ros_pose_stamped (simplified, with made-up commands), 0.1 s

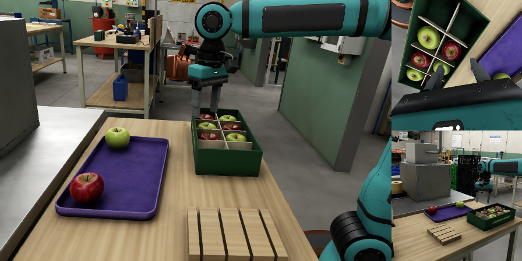R 554 -63 991, 0 0 -100, 67 74 1, 62. Camera 591 675 1238, -2 -92 -39, -100 -1 8
pose: {position: {x: 0.5537, y: -0.0628, z: 0.9907}, orientation: {x: 0.361, y: 0.933, z: 0.002, w: 0.001}}
gripper: {position: 0.0623}

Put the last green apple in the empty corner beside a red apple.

pose: {position: {x: 0.6210, y: -0.0589, z: 0.9979}, orientation: {x: 0.358, y: 0.934, z: 0.002, w: 0.000}}
gripper: {position: 0.0717}
